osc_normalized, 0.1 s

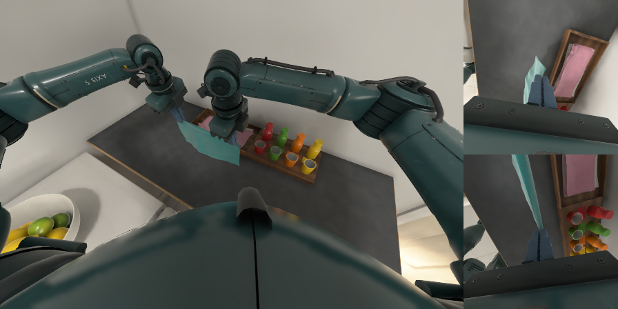R 423 37 194, 17 -7 -98, 90 -40 18, 2. L 509 225 192, 17 -7 -98, 90 -39 19, 2. Base. Head 6 52. Camera 104 8 529, 62 6 -78, 10 -99 0

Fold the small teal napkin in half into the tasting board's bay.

[0.065, 0.037, 0.004, -0.017, -0.031, 0.000, 0.94, 0.066, 0.036, 0.007, -0.010, -0.031, 0.000, 0.94, 0.000, 0.000, 0.000, 0.000, 0.000]
